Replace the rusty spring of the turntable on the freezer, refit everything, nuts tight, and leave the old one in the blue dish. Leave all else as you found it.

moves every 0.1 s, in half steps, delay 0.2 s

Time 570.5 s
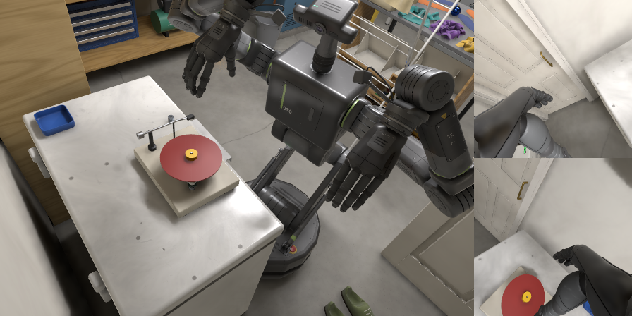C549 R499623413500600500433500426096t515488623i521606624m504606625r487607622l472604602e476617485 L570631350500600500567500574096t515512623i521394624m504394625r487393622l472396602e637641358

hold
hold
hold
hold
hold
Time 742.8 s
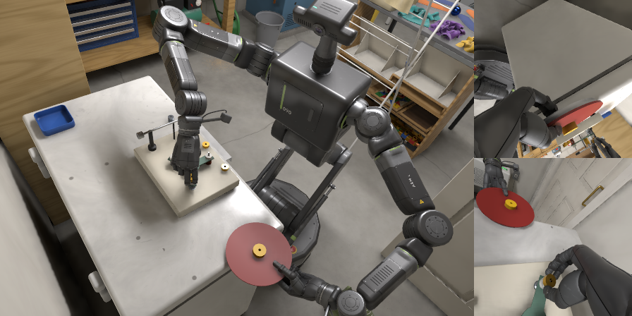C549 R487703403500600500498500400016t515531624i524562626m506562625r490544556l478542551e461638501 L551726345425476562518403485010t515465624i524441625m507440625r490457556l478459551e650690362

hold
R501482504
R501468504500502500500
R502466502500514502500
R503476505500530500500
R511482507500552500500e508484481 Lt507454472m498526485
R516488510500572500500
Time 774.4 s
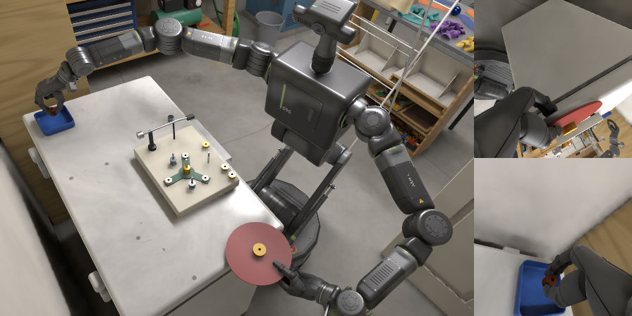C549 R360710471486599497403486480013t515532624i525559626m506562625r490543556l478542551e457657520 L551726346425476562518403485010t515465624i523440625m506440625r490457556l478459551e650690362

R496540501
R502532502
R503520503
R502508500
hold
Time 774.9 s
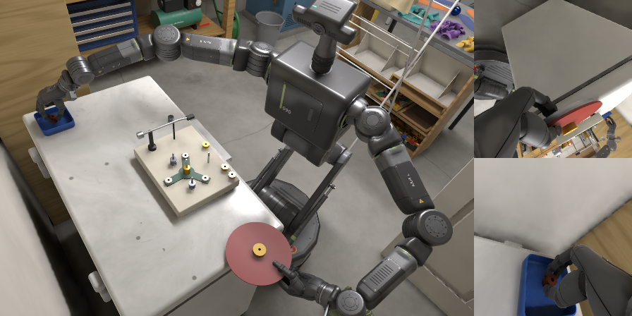C549 R358720471487599497403486480013t515532624i525559626m506562625r490543556l478542551e456662516 L550726346425476562518403485010t515465624i523440625m506440625r490457556l478459551e650690362

R502498500
hold
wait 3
R503496503
hold
Rt502511497i498491497
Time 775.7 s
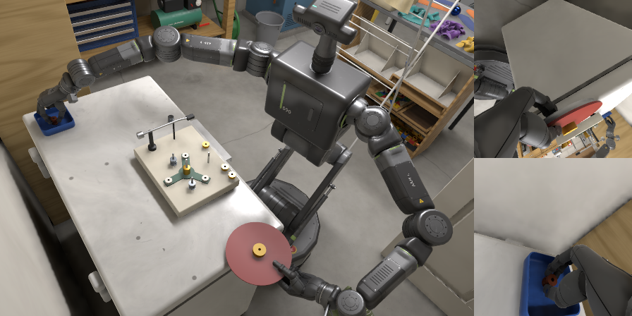C549 R358721471486599497403486480013t515532624i525559626m506562625r490543556l478542551e456663516 L551726346425476562518403485010t515465624i523440625m506440625r490457556l478459551e650690362

hold
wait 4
Rt501508498i498494498m500497499
Rt500502500i499498500m500499500
Rt500499500i500501500m500501500
Rt500499500i500501500m500501500
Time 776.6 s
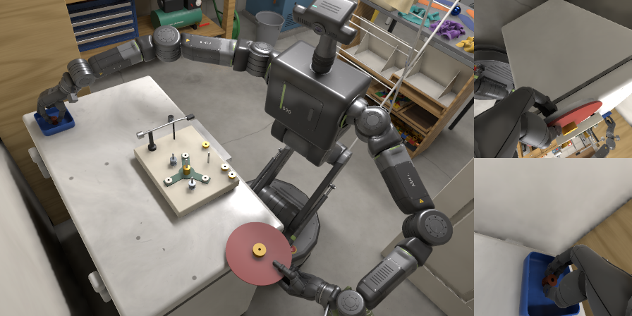C549 R358721472486599497403486480013t515532624i525558626m506562625r490543556l478542551e456663516 L551726346425476562518403485010t515465624i523440625m506440625r490457556l478459551e650690362

Rt500499500i500502500m500502500
Rt500498500i500503500m500503500
Rt501494500i500508500m500507500r500499502l500499501
Ri499509499r500499504l500499503
Rt500496500m500503500l501498506
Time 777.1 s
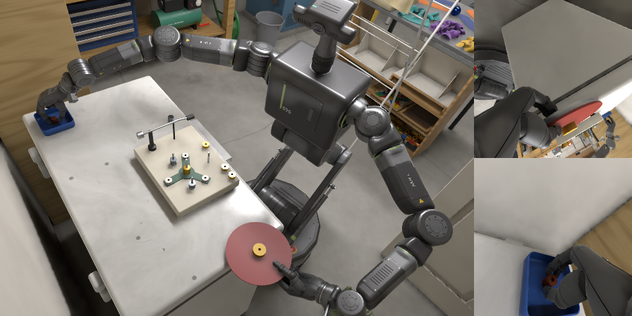C549 R358721472486599497403486480022t515528625i525563626m506566625r490542556l478541551e456663516 L551726346425476562518403485010t515465624i523440625m506440625r490457556l478459551e650690362

Rt500499500i499503499r500499506
Rl500500502
Rr500499505l500500502
R502492502r500500502
R502476502r500500502
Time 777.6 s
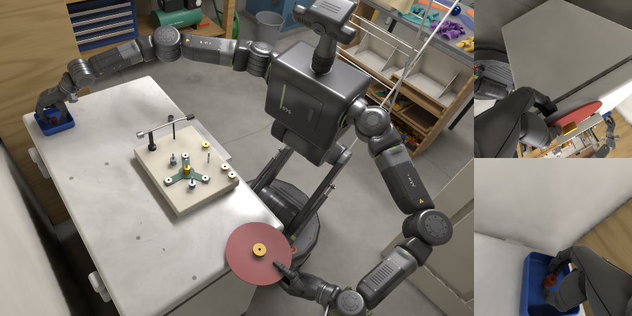C549 R358721472486599497403486480030t515524625i524570625m506569625r490541564l478540556e456663516 L551726346425476562518403485010t515465624i523440625m506440625r490457556l478459551e650690362

R507456504l500500502 Li495531482
R525436506
R549430509l501500501e512452562
R577444513498506498500e520460583
R596462518499512496500
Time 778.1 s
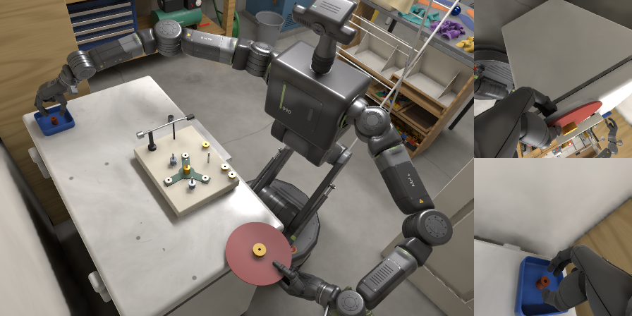C549 R361711472486599497403486480030t515524625i524570625m506569625r490541566l478539559e457659520 L550726346425476562518403485010t515465624i523440625m506440625r490457556l478459551e650690362

R605470518499516496500
R605476518499520494500
R607480516499522494500
R607486516499520494500
R609492519499520494500
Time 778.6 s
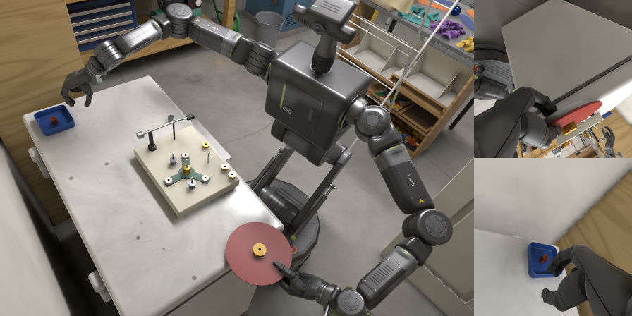C549 R388702476489599497401489495030t515524625i524570625m506569625r490541566l479539559e465655544 L551726346425476562518403485010t515465624i523440625m506440625r490457556l478459551e650690362

R609496519500522492500
R609498519500522492500
R609500519502522492500
R609500519502522492500
R607502518502520492500
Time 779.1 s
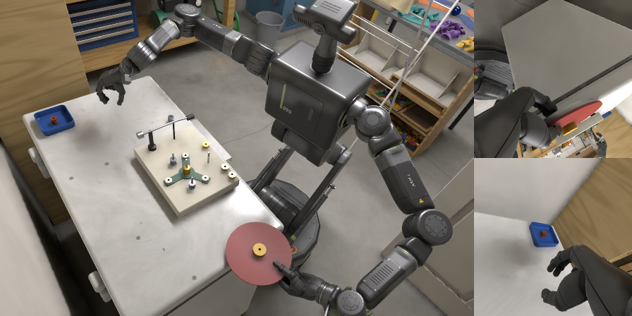C549 R413701480493600498401493512030t515524625i524570625m506569625r490541566l479539559e469659553 L551726346425476562518403485010t515465624i523440625m506440625r490457556l478459551e650690362

R607508518502520492500
R607512518502522492500
R609514519502522492500
R605518518501518494500
R596524518501514494500
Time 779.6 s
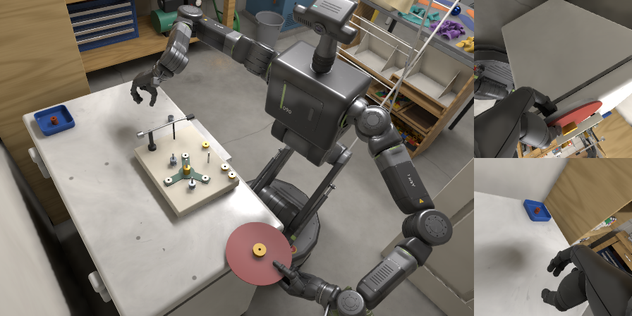C549 R444704485497600499405498532030t515524625i524570625m506569625r490541566l479539559e471661556 L551726346425476562518403485010t515465624i523440625m506440625r490457556l478459551e650690362

R581530514501510494500
R549536509
R519538504
R504524501
hold
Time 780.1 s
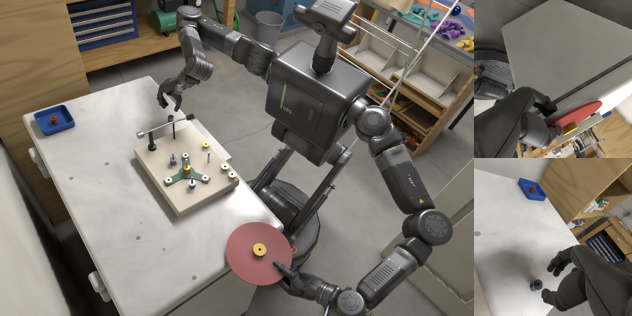C549 R460712488500600500408500539030t515524625i524570625m506569625r490541566l479539559e470662556 L551726346425476562518403485010t515465624i523440625m506440625r490457556l478459551e650690362

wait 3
R500498502
hold
R500500502
R500500502
hold
hold
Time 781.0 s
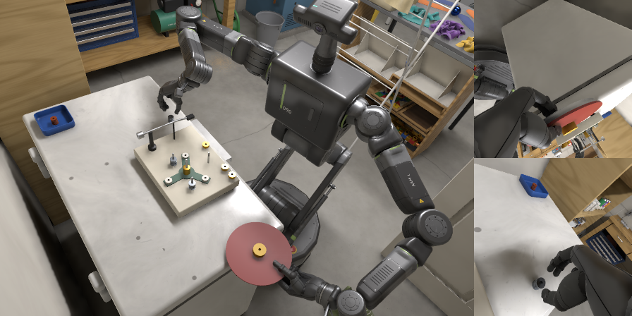C549 R460713488500600500408500539030t515524625i524570625m506569625r490541566l479539559e470662555 L551726346425476562518403485010t515465624i523440625m506440625r490457556l478459551e650690362

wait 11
R502500502
R500510498
R499522494
R499530496
R500534500
R502530502
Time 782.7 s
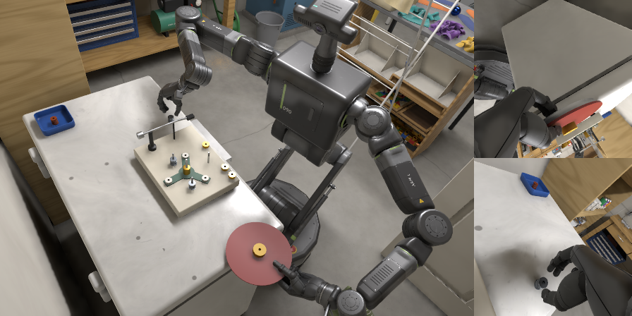C549 R460715487500600500408500539030t515524625i524570625m506569625r490541566l479539559e470662554 L551726346425476562518403485010t515465624i523440625m506440625r490457556l478459551e650690362

R502520502
hold
R500502502 Lm498526484
hold
hold
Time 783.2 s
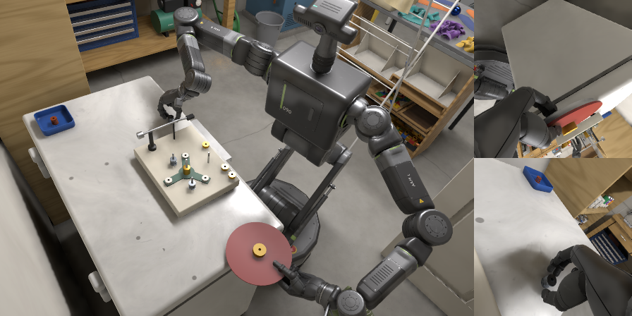C549 R460722487500600500408500539030t515524625i524570625m506569625r490541566l479539559e469663553 L551726346425476562518403485010t515465624i523440625m506440625r490457556l478459551e650690362

hold
hold
hold
hold
hold
Lm498526484
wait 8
Rt500504500i500498500m500497500
Rt500506500i500496500m500495500
Rt500506500i500496500m500495500
Rt500505500i500496500m500495500
Rt500505500i500496500m500495500
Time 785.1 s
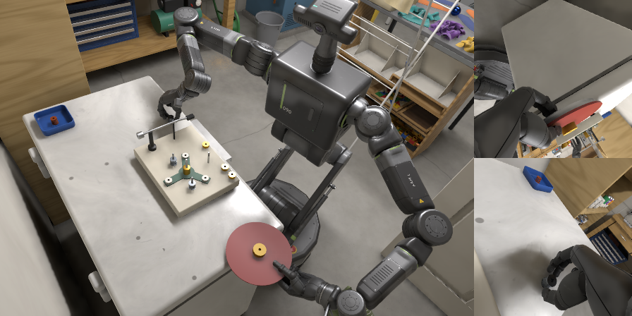C549 R460722487500600500408500539025t515527625i524568625m506567625r490541566l479539559e469663553 L551726346425476562518403485010t515465624i523440625m506440625r490457556l478459551e650690362

Rt500505500i500496500m500495500
Rt499500499i500496500m500500499
Rt500504499i500499500m500498499
Rt500509497i499498499m500496498r500500499l500500499
Rt501511497r500500497l500500497
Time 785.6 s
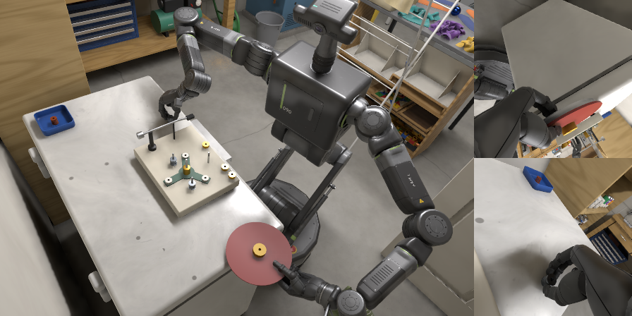C549 R460722487500600500408500539016t515531625i524563625m506562626r490541566l479539559e469663553 L551726346425476562518403485010t515465624i523440625m506440625r490457556l478459551e650690362

R502494502i499497499
R502476502t501508498r500500497
R502454500r500500497l501501498
R505426495i500496499l501501498
R511406488t500508498r500500497l500501498
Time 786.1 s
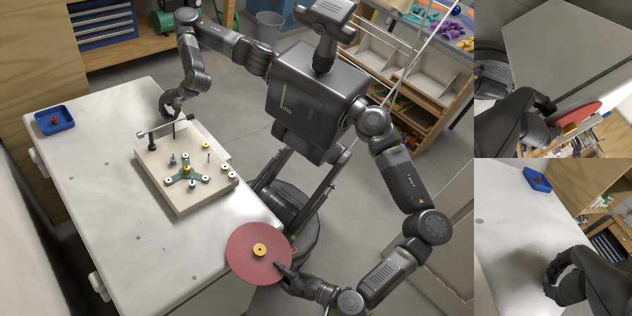C549 R460720487500600500408500539014t516533624i523563625m507562625r490540563l479540556e469663554 L551726346425476562518403485010t515465624i523440625m506440625r490457556l478459551e650690362

R514408483e490460473
R515424481t500510497i499495498m499494498r500501497l500500498e491442475
R515432481t501511497l500501498e496432472
R523426472t501510497r500501498e496422462
R532416458t501508498i499497500m500496499l500501498e498408444
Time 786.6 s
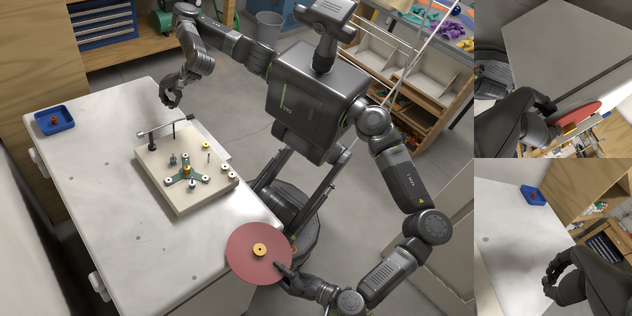C549 R462700483500600500408500539014t515533624i524563625m506562625r490541559l479541553e468654550 L551726346425476562518403485010t515465624i523440625m506440625r490457556l478459551e650690362

R545430436r499501499l500500499e498398418
R558458419t500508498i499496499e500402393
R564482410500500500500i499495498r499501499e511402379
R565494406t500510497m500495498r500501499e523410374
R564496408t500511497i499495499e528430375
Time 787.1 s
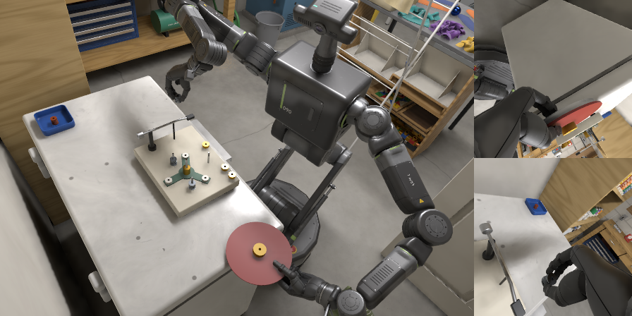C549 R473683467500600500408500539014t516533624i523563625m506561626r490542557l478542551e468626526 L551726346425476562518403485010t515465624i523440625m506440625r490457556l478459551e650690362

R566498408i499495499e535448375 Lt506455472
R564500408498500500500e551446383
R564500408i499494498e557456384
R558510417e546480396
R548530433e532506407
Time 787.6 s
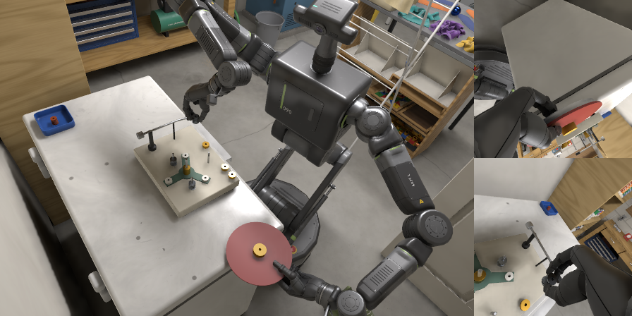C549 R488683444499600501408499539013t515534624i523563625m506561625r490543556l478542551e476612499 L551726345425476562518403485010t515465624i523440625m506440625r490457556l478459551e650690362

R530544458e516516432
R512544484
R502530502i500495499
Rt500507498i500496499m500496498
R499500504
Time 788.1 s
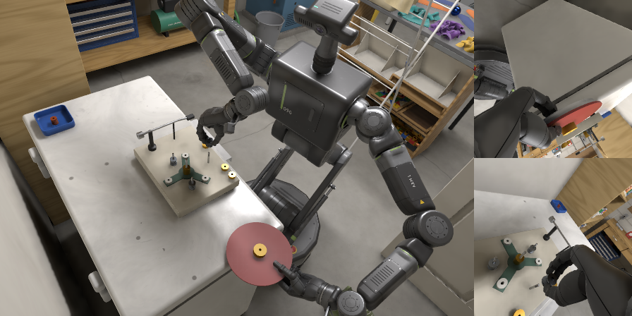C549 R499691429499600500408499539013t515533624i523563625m506561625r490543556l478542551e483612479 L551726345425476562518403485010t514465624i523440625m506440625r490457556l478459551e650690362

hold
hold
hold
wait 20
R501512504
R501526506500502502500
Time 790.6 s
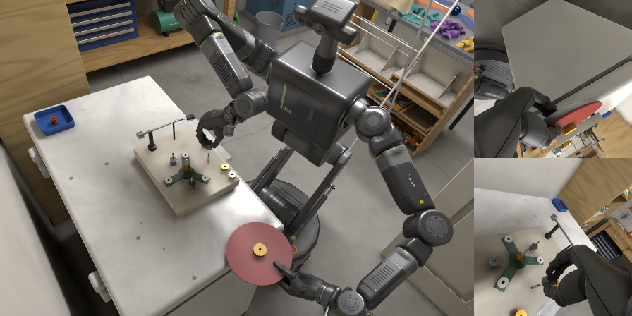C549 R499693429500600500408500539014t515533625i524563625m506561625r490543556l478542551e483613478 L551726345425476562518403485010t514465624i523440625m506440625r490457556l478459551e650690362

R501530506
R501522504500500502500
R502516502 Li495531483
R502512502
hold
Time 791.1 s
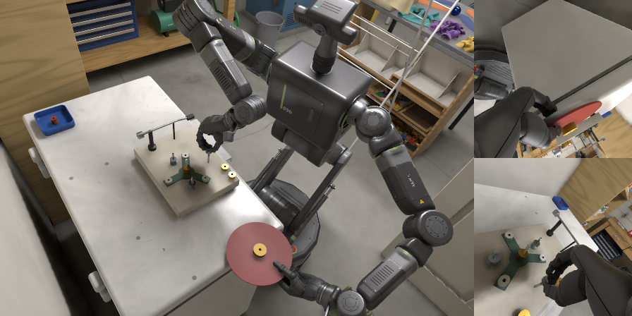C549 R499699429498600500408498540014t515533625i524563625m506561625r490543556l478542551e482615475 L551726345425476562518403485010t514465624i523440625m506440625r490457556l478459551e650690362

hold
R499498504
hold
hold
Rt501508498i499496499m501497499
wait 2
R501498506
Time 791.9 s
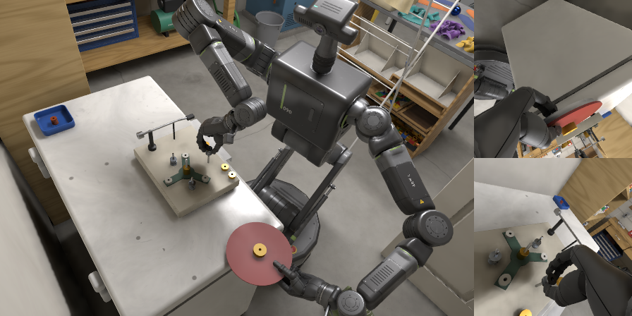C549 R499700429498600500408498540014t515533625i524563625m506561625r490543556l478542551e482616474 L551726345425476562518403485010t514465624i523440625m506440625r490457556l478459551e650690362

hold
R499498504
hold
hold
Lt507455472
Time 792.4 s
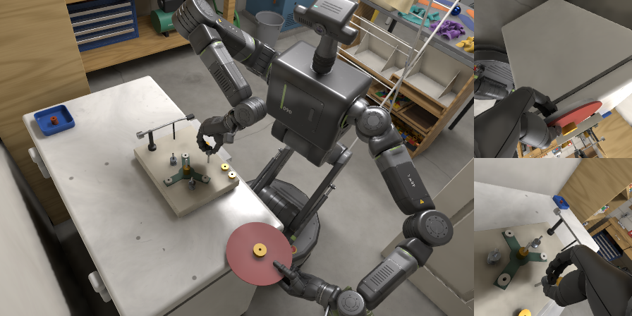C549 R499700430498600500408498540014t516533625i524563625m507561625r490543556l478542551e482616475 L551726345425476562518403485010t514465624i523440625m506440625r490457556l478459551e650690362

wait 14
R502516502
R501534504
R499544504
R500544502e501516478
R501536504e503514480
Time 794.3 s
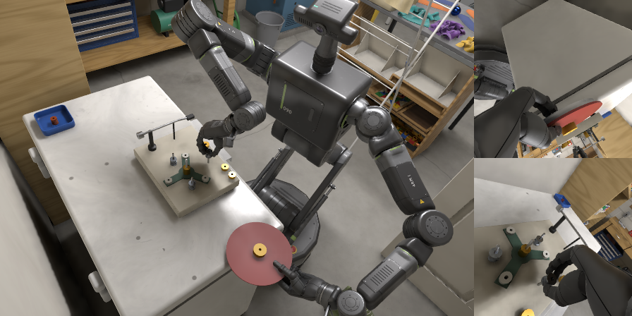C549 R499706430498600500408498540014t516533625i524563625m507561625r490543556l478542551e481619472 L551726345425476562518403485010t515465624i523440625m506440625r490457556l478459551e650690362

R502524502
R499512504
hold
hold
hold
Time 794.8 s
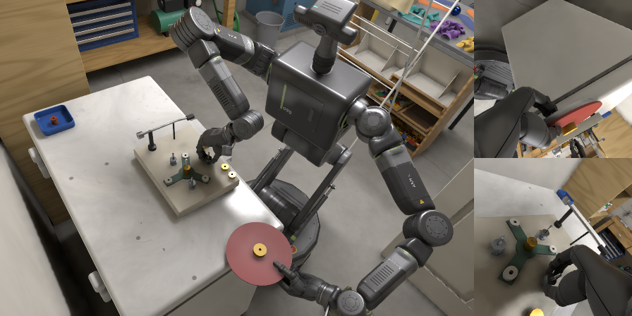C549 R499712430498600500408498540014t516533625i524563625m507561625r490543556l478542551e481621469 L551726345425476562518403485010t515465624i523440625m506440625r490457556l478459551e650690362

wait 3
Rt501505499i499497499m500498499
Rt500502500i500499500m500499500
Rt500499500i500501500m500501500
Rt500499500i500502500m500502500
Rt500498500i500502500m500502500
Rt500498500i500502500m500503500
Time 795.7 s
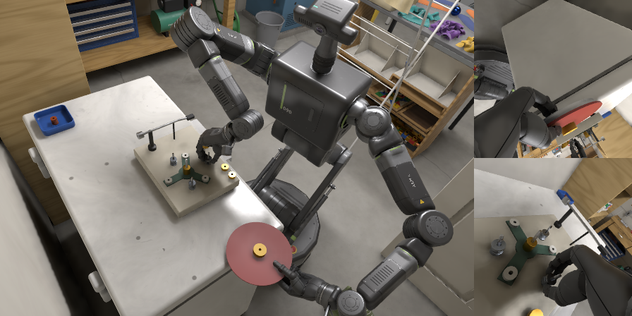C549 R499712430498600500408498540017t516531625i524564625m507562626r490543556l478542551e481621469 L551726345425476562518403485010t515465624i523440625m506440625r490457556l478459551e650690362

Rt500493500i500506500m500506500r500499502l500499501
Ri500505500l501498503
Ri500502500r500498506l501498505
Rr500499504
hold
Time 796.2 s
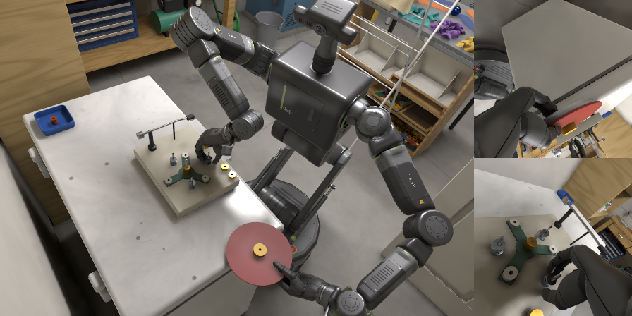C549 R499712430498600500408498540029t516525625i524570625m507568625r490542558l478540553e481621469 L551726345425476562518403485010t515465624i523440625m506440625r490457556l478459551e650690362

Rr500500502l500500502
R502494502
R502480502t499500500m499500500r500500502l500500502
R499460504r500500502
R499436504r500500502l500500502
R494422499r500500502
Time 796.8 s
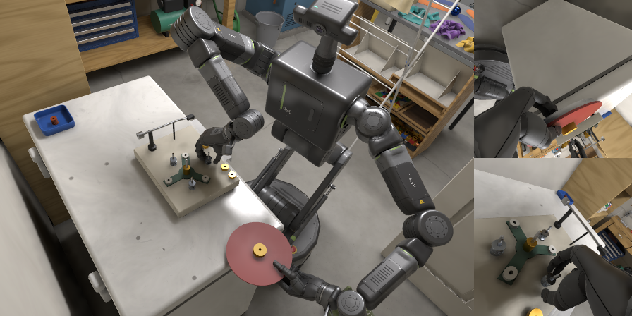C549 R499711429498600500408498539030t515524625i524569625m507569626r490541563l478539558e481621469 L551726345425476562518403485010t515465624i523440625m506440625r490457556l478459551e650690362

R469434483500500498500l501500501
R444456465r500499501e492496519
R431480453e491508504
R435492454e491514494
R448498466498500500500e492516492
